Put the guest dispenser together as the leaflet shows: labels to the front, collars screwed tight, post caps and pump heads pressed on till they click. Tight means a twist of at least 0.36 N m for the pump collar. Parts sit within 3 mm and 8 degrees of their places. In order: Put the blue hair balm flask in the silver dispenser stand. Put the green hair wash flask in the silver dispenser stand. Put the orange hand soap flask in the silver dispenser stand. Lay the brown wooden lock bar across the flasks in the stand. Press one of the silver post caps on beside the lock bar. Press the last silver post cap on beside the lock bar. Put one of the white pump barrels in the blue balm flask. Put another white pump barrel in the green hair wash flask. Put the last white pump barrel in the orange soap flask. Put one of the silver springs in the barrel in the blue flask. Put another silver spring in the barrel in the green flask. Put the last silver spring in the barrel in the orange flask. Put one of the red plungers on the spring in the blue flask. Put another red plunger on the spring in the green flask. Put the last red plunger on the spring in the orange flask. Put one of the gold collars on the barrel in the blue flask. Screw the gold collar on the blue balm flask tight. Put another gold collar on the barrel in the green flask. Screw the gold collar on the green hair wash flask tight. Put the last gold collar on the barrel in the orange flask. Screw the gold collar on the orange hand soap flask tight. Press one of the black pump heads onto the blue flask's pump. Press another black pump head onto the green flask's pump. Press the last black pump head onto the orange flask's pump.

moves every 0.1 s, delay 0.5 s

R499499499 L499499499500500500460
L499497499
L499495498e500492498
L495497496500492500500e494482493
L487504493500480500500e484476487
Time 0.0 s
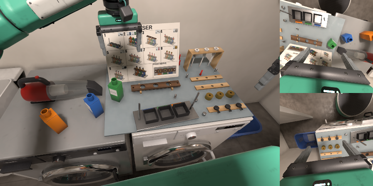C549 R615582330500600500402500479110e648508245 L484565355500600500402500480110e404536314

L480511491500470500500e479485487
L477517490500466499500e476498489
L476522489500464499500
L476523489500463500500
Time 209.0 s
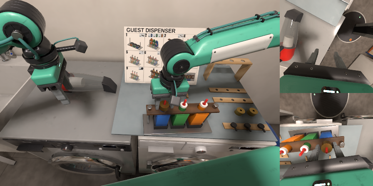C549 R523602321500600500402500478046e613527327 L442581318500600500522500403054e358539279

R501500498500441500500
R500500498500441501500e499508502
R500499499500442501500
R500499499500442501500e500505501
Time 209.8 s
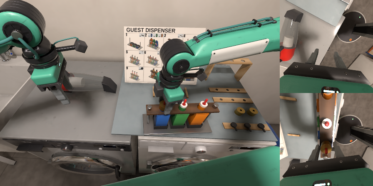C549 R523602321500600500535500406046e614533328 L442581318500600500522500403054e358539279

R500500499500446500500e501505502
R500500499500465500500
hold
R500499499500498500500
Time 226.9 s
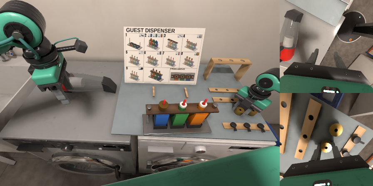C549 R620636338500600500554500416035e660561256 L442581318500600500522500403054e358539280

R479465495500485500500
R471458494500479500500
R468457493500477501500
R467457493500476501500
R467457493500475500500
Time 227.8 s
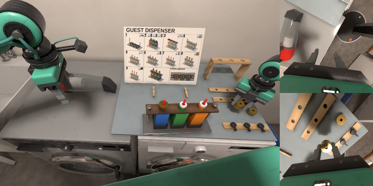C549 R609618336500600501575501434035e660562257 L442581318500600500522500403054e358539280

R460464492500471501500
R457469490500468500500
R453476490500466500500e484473540
R451482490500464501500e481471540
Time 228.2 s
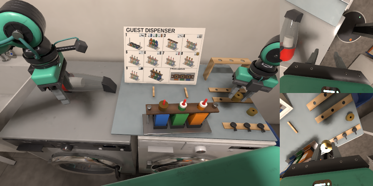C549 R596601333500600501594500466035e659558265 L442581318499600500522500403054e358539280

R450488490500463501500e479472540
R449494489500463501500e474474542
R449498489500463501500
R451501489500464501500
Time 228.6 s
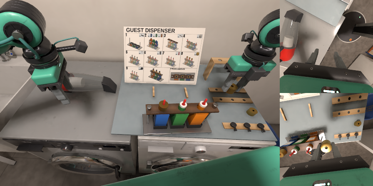C549 R579586330500600501600500507035e655551279 L442581318499600500522500403054e358539280

R459509491500470501500
R470518493500478501500
R484522496500488501500
R495522498e496504506
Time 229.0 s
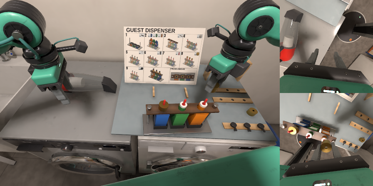C549 R559581326500600501582499558035e646539296 L442581318499600500522500403054e358539280

R500518499e499505502
R501513499
R500507499
R500503499
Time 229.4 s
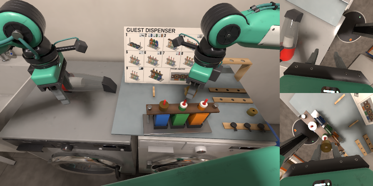C549 R542584322500600501549499587035e634534311 L442581318500600500522500403054e358539280

hold
hold
hold
hold
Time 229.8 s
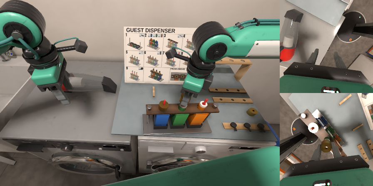C549 R540592322499600500546500589035e633536313 L442581318500600500522500403054e358539280

hold
R500500499
hold
hold
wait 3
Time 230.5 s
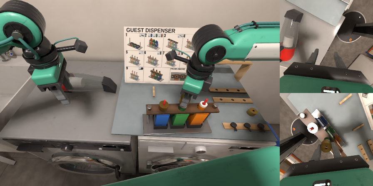C549 R541593322499600501546500589035e633537313 L442581318500600500522500403054e358539280

hold
R501501499
R502502499
R502504499500499500500
R501505498
R500505498
R500504499
hold
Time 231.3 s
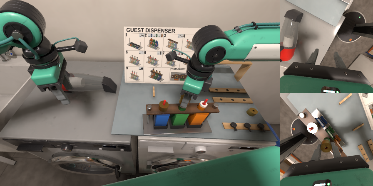C549 R541594322499600501546500589035e634537313 L442581318500600500522500403054e358539280

hold
hold
R499500498
R499502498
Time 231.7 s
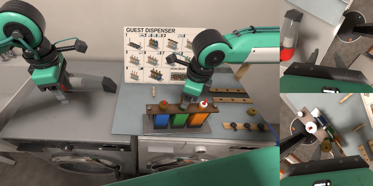C549 R541596322499600500545500589035e634538313 L442581318500600500522500403054e358539280

R499505498
R500506499
R500505499
R500504499
hold
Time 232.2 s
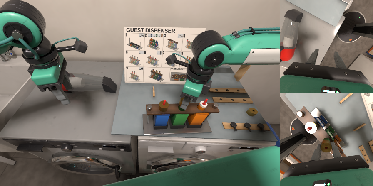C549 R541597322499600500545500589035e634539313 L442581318500600500522500403054e358539280

hold
hold
R500501499
hold
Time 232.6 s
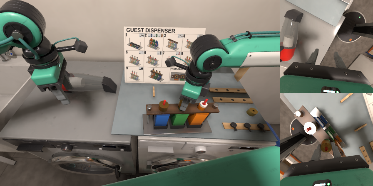C549 R541599322499600500545500589035e634540313 L442581318500600500522500403054e358539280

hold
R499501499
hold
R500501498
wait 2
R501501498
hold
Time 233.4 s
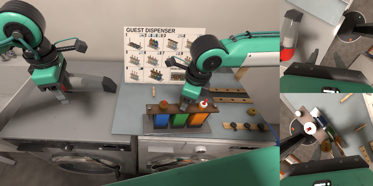C549 R541599322499600501546500589035e634540313 L442581318500600500522500403054e358539280

R501501499
hold
R500501500
hold
R500501499
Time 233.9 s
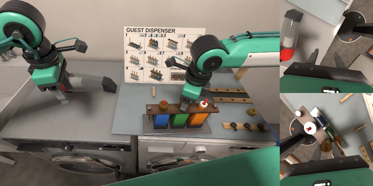C549 R541599322499600501545500589035e634540313 L442581318500600500522500403054e358539280

R500501498
R500502498
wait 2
R500500499
R500497499
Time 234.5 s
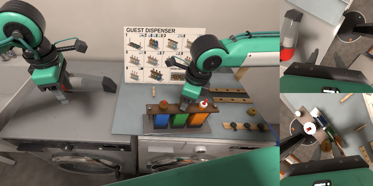C549 R541599322499600501545500589035e634540313 L442581318500600500522500403054e358539280

R500494499
R500492499
R500491498
R500491498
R500492499
